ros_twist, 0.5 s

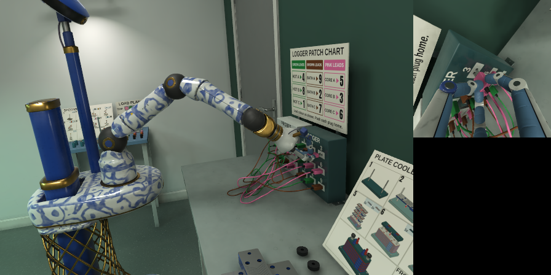R 755 -273 182, 80 2 -61, -60 -6 -79, 11, tips 0 -6 139, 17 4 144, -17 3 144. Base. Camera 257 -1191 547, 14 95 -26, 98 -18 -10

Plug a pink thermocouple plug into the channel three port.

twist: {linear: {x: 0.031, y: 0.000, z: -0.001}, angular: {x: 0.00, y: 0.00, z: 0.00}}
gripper: {position: 0.000}
thumb: {thumb_x: 0.000, thumb_y: 0.000, thumb_z: 0.000}
index: {index_x: 0.000, index_y: 0.000, index_z: 0.000}
middle: {middle_x: 0.000, middle_y: 0.002, middle_z: -0.002}
cmd_vel: {linear: {x: 0.000, y: 0.000}, angular: {z: 0.000}}
